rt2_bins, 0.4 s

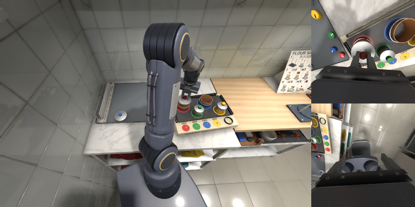R 369 -79 463, 0 0 -100, 0 -100 0, 110. L 347 457 151, 0 0 -100, 72 -69 0, 21. Base. Head 68 52. Camera 0 71 717, 23 57 -79, 93 -37 0

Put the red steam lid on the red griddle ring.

0 128 128 128 128 128 128 0 128 128 123 128 128 128 214 128 128 128 128 128
